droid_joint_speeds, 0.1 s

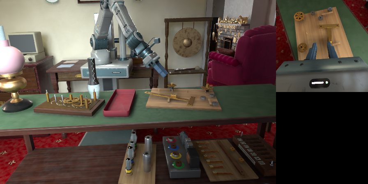R joints -31 41 2 92 66 29 83, 569 451 132, 17 66 -73, 97 -25 0, 31. Torso joints 495. Base. Camera 1589 400 398, -94 -8 -33, -7 100 -3

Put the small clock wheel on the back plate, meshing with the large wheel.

[-0.26, 0.25, 0.08, -0.43, -0.18, 0.14, 0.16, 0.72, 0.000, 0.000, 0.000, 0.00]
